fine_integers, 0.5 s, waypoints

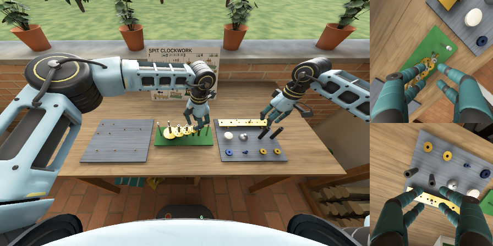R 474 -375 136, -1 0 -100, -39 92 1, 29, tips 19 -22 131, 19 22 131, -19 22 131, -19 -22 131. L 457 -50 131, 0 0 -100, -76 -65 0, 21, tips 19 19 131, 19 -18 131, -19 -19 131, -19 18 131. Base. Head 0 52. Camera 129 -3 552, 61 0 -79, 0 -100 0
47351,-37510,13572,6197,-30718,-69,2868,1858,-2247,13126,1857,2241,13132,-1857,2240,13131,-1857,-2240,13131,45724,-4981,13071,-28562,13070,-9,2113,1863,1889,13090,1857,-1844,13113,-1857,-1893,13079,-1857,1833,13107,0,0,0,5,9067

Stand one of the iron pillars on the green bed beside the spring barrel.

47304,-37387,11806,6206,-30741,-52,2901,1858,-2265,13130,1857,2261,13138,-1857,2262,13138,-1857,-2261,13138,44663,7016,17472,-31140,3973,59,2173,1863,1940,13088,1857,-1880,13123,-1857,-1876,13080,-1857,1788,13143,-10,15,0,-2,9067
